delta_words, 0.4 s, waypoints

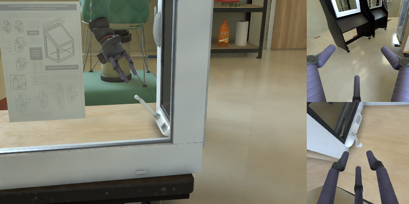R -92 367 1339, 47 68 -55, -63 -17 -76, 46. L 228 139 2135, 51 7 -86, -81 -29 -51, 102. Camera 772, 0 33 94, 100 -1 0

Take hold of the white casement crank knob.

R right 3 down 10 near 9 tipaway 1 cw 2 tipleft 3 L right 0 tipaway 0
